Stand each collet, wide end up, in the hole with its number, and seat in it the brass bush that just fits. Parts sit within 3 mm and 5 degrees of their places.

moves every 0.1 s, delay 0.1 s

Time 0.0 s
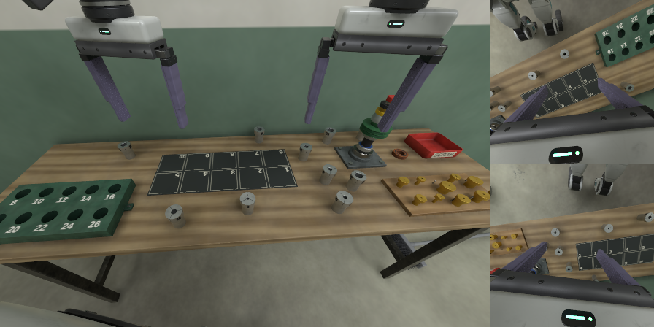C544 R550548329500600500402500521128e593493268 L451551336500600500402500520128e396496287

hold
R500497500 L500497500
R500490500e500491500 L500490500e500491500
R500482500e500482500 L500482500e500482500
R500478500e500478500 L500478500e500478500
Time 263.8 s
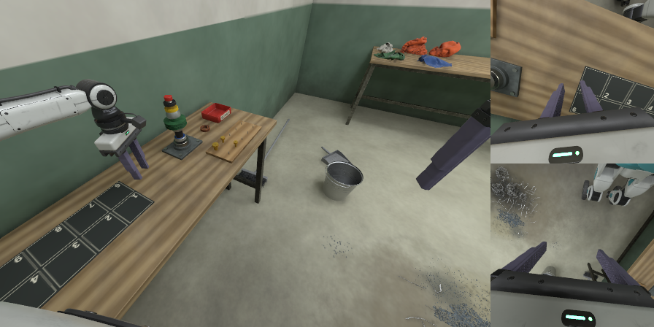C544 R591558295500600500402500521128e629509232 L413612356500600499495499400040e382537288

B555496429
B552496434
B547497441
R500500500 B541498448
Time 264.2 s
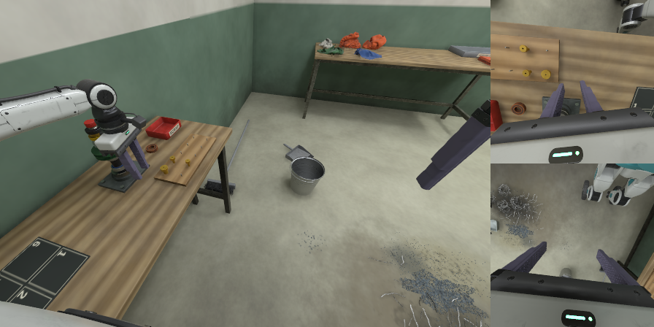C544 R591558295500600500402500521128e629509232 L413612356500600499495499400040e382537288

L499499499 B534499456
R499499499 B526499466
B518499476
R499499500 L499499499 B510500486
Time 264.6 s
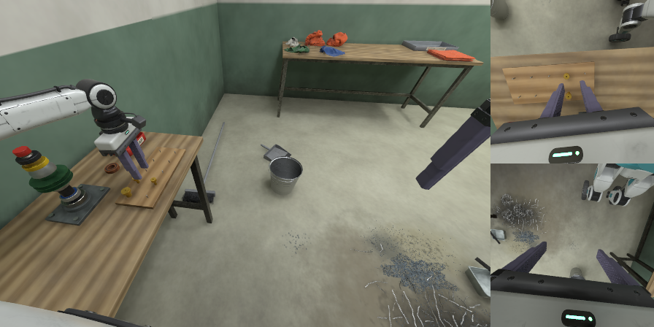C544 R591558295500600500402500521128e628508232 L412612356500600499495499400040e382537288

R499500500 L498500498
L498500499
hold
hold
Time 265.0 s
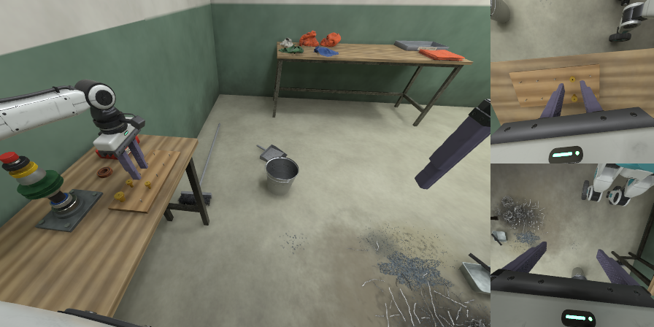C544 R591558296500600500402500521128e629508233 L412612356500600500495500400040e382537288

hold
hold
hold
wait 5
L500505500500500500486
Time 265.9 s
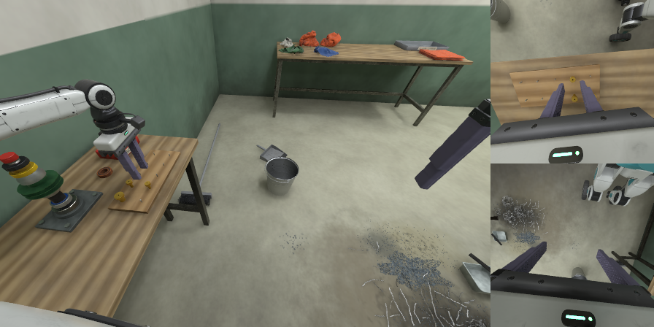C544 R591558296500600500402500521128e629508233 L412612356500600500495500400040e381537288

L501510500
L501512499
L501512499
L501512499
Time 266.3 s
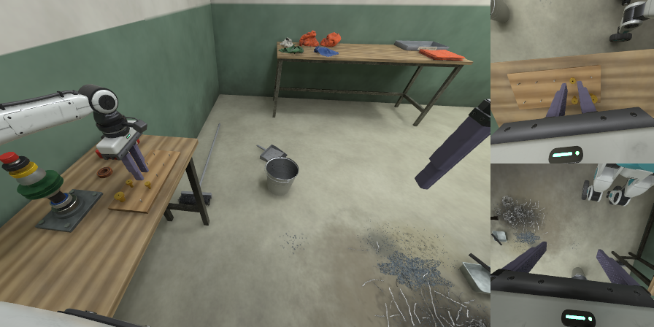C544 R591558296500600500402500521128e629508233 L412616356500600500495500400026e382539288

L500512499
L500514500
L500515500
L500515500
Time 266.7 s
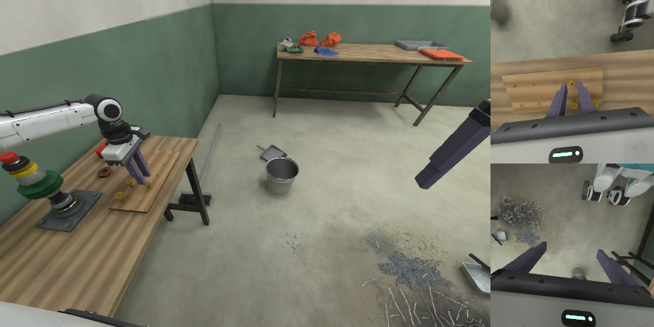C544 R591558296500600500402500521128e629508233 L413623355500600500494500400026e382541289

L500513501
L500508500
hold
hold
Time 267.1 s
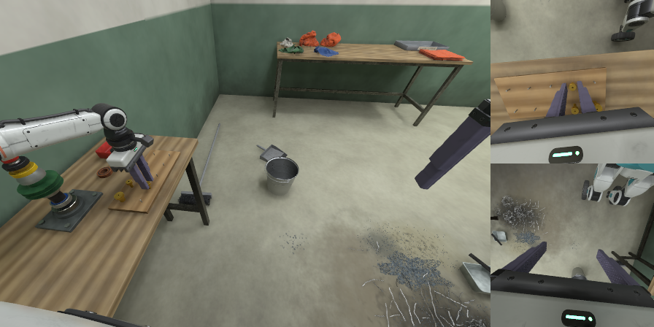C544 R591558296500600500402500521128e629508233 L413627355500600500494500400026e383542289

L500499500500500500474
hold
hold
hold
hold
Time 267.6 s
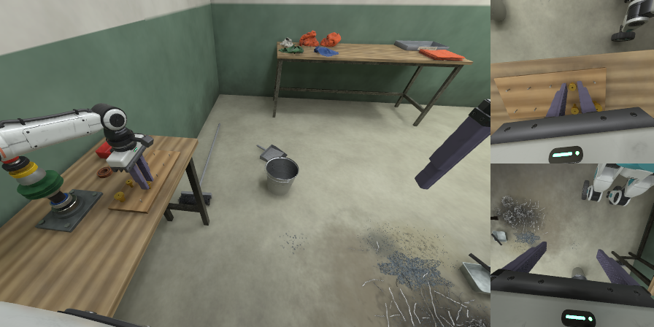C544 R591558296500600500402500521128e629508233 L413627355500600500494500400018e383542289

hold
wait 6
L500490499
L500479499
L499467498
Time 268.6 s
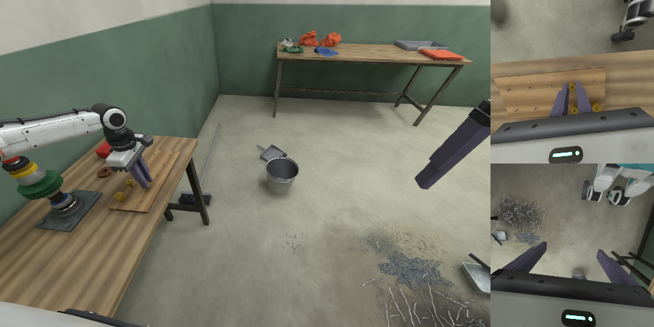C544 R591558296500600500402500521128e629508233 L413622355500600500494500400018e382541288

L497460493
L491463482
L485472469
L481485461
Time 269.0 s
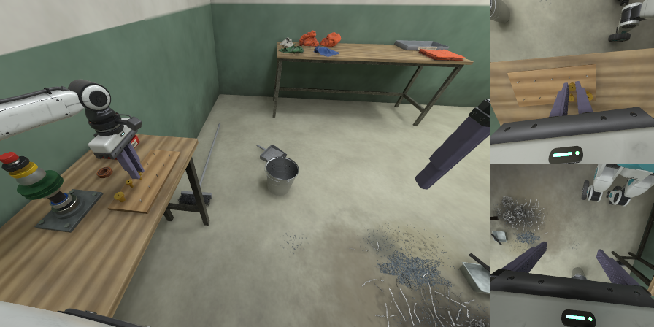C544 R591558296500600500402500521128e628508233 L410608349500600500494500400018e375537280

L478495456
L475499456
L472500458
L468500461
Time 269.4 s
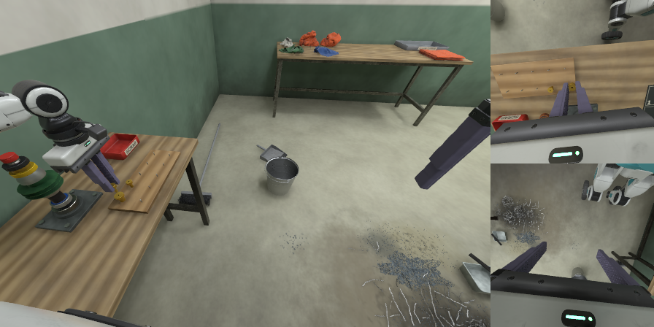C544 R591558296500600500402500521128e629508233 L398605328500600500495500400018e366536260

L465500464
Re500500500 L462500467e494504457
L460500470
L458501472
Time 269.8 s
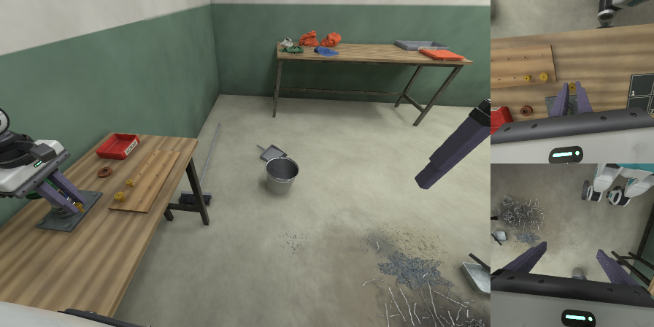C544 R591558296500600500402500521128e629508233 L381605313501600500494500400018e363537240

L456501474
L455500477500500501500
L454499480
L455499482e502502485
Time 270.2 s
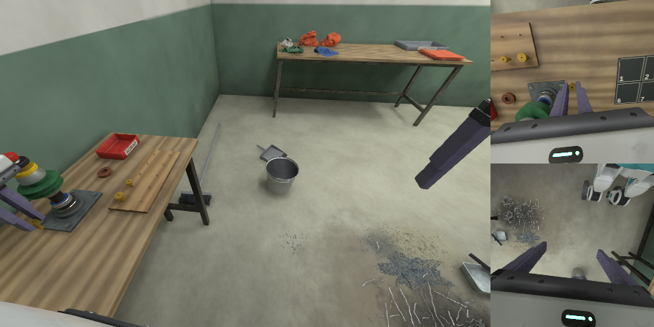C544 R591558296500600500402500521128e629508233 L361605303500600500494500400018e364537228

L458500484e502503489
L468500489e501502494
L479500493
L490500498
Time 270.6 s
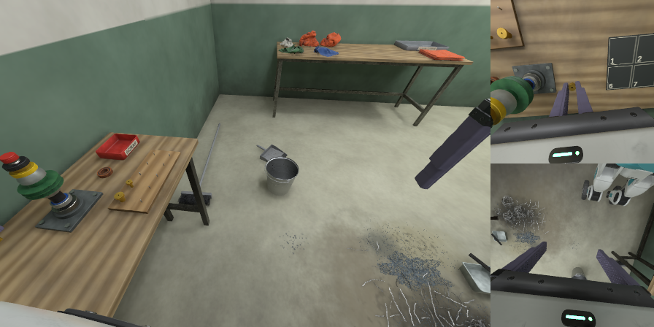C544 R591558296500600500402500521128e629508233 L347605297500600500494500400018e364538224

L497500500
hold
hold
B499500500
B496500503
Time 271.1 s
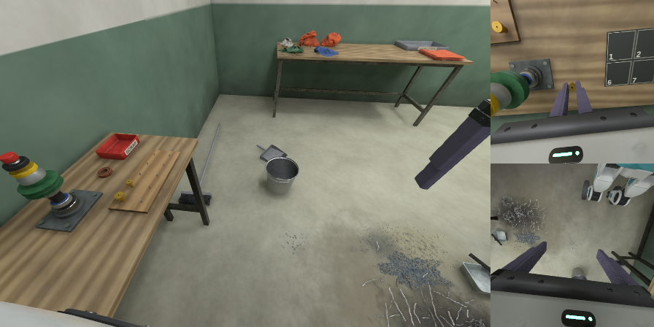C544 R591558296500600500402500521128e629508233 L346605297500600500494500400018e364538224

B490500508
B482500513
B474500518
B466499523
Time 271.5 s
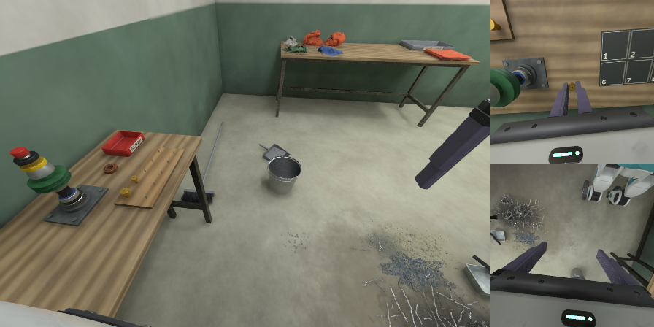C544 R591558296500600500402500521128e628508233 L346605297500600500494500400018e364538224

B460499528
L500499498 B455499533
R499500500 B449498536
B444498540
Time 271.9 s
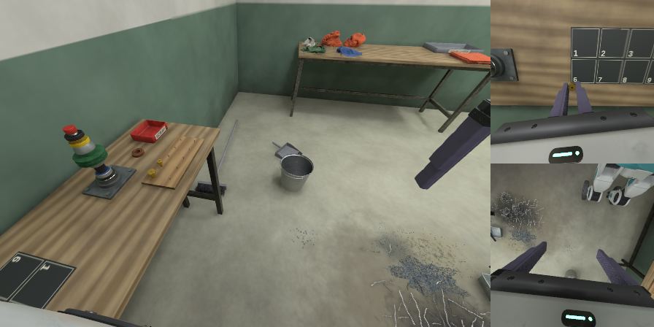C544 R591558296500600500402500521128e628508232 L346605297500600500495500400018e364538219

B440497543
B437497545
L500500500 B434497547
B432497549
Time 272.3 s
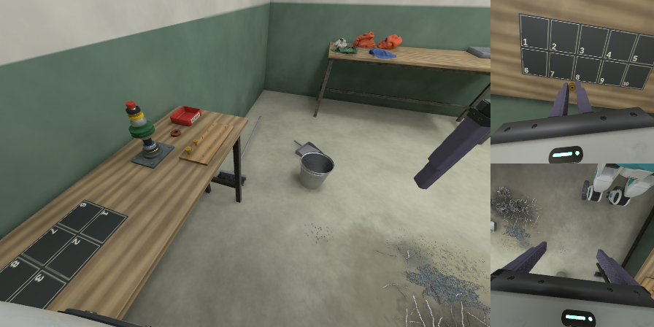C544 R591558296500600500402500521128e628508233 L346605297500600500494500400018e364538224

B431497549
B431497549
B431497549
B432497549
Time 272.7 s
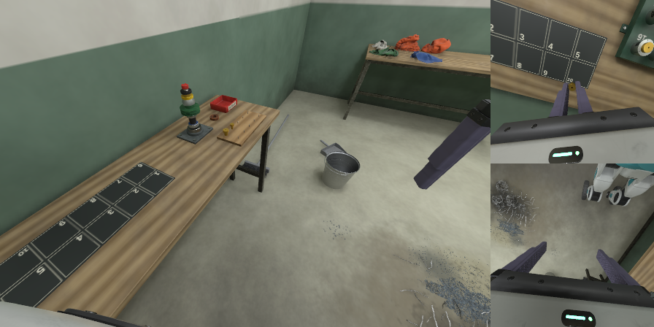C544 R591558296500600500402500521128e627508232 L346606297500600500494500400018e363538218

B435497547
B438497544
B441498542
B446498539
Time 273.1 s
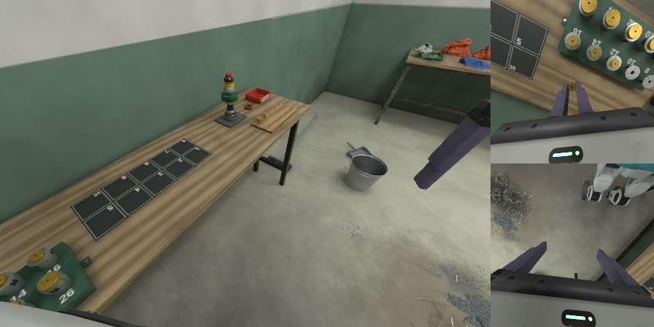C544 R591558296500600500402500521128e627508232 L346606297500600500494500400018e364538219

B451498535
B457499531
B463499527
B469499522
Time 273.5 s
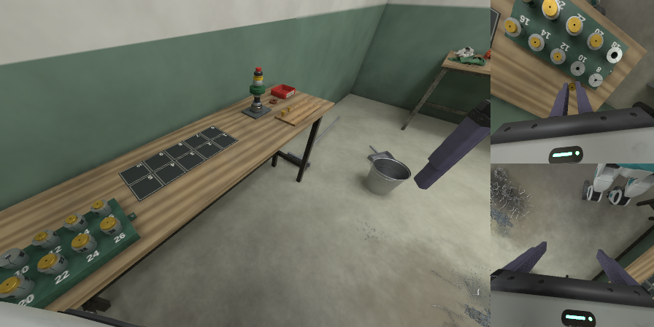C544 R591558296500600500402500521128e628508233 L346605297500600500494500400018e364538221

B476500516
R501500500 L501500502 B484500511
L501500502 B492500506
hold
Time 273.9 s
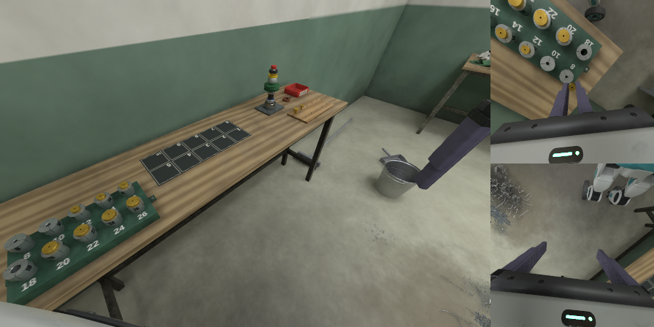C544 R591558296500600500402500521128e629508233 L346606297500600500494500400018e364538225

R501501501
hold
hold
hold
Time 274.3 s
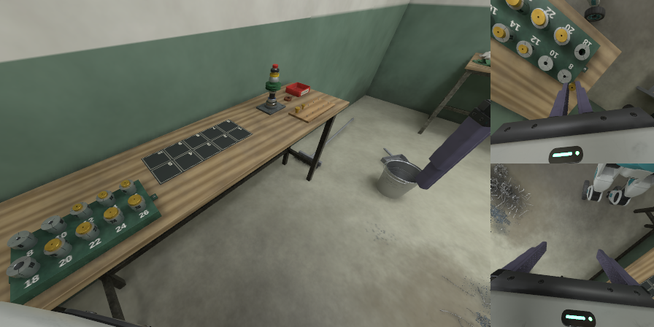C544 R591558296500600500402500521128e629509233 L346605297500600500494500400018e364538224

hold
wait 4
L505504507
L510508513
L510510513
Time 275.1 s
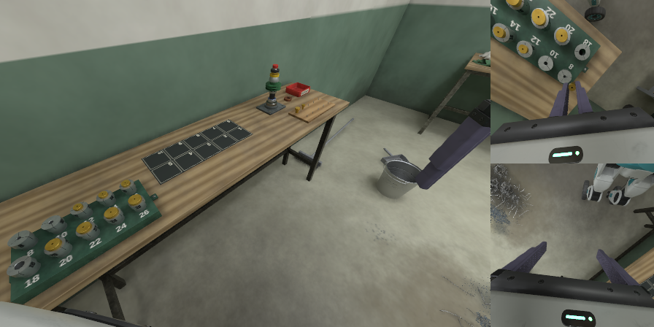C544 R591558296500600500402500521128e629509233 L348607299500600500495500400018e364538227

L507510509
L503509504
L501508501
L500508500
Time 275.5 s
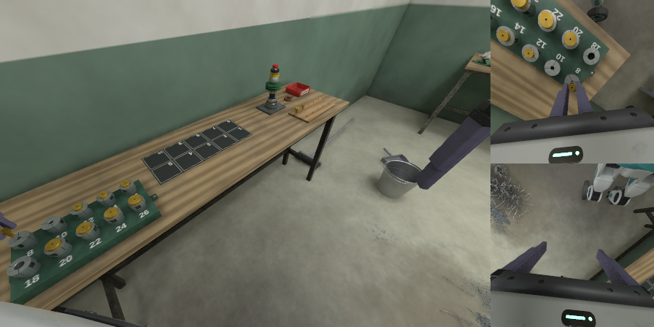C544 R591558296500600500402500521128e629509233 L350611302500600500494500400018e364538229

L500508500
L500511500
L500513500
L499512499
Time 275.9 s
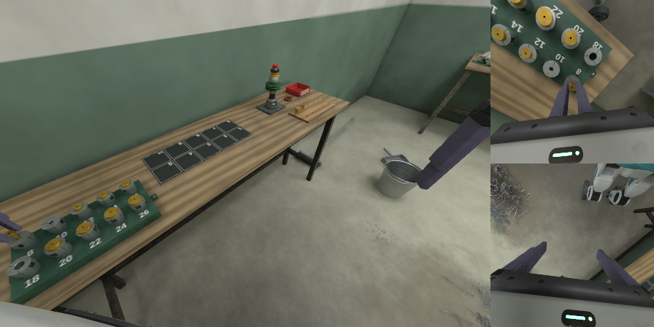C544 R591558296500600500402500521128e629509233 L350615303500600500494500400018e364538229

L500509499
hold
hold
hold
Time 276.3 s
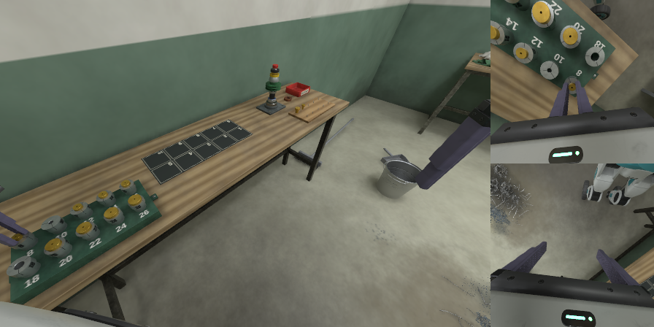C544 R591558296500600500402500521128e629509233 L350618302500600500494500400018e364538230

L499500499500500500510
hold
L500500500
hold
L500496501
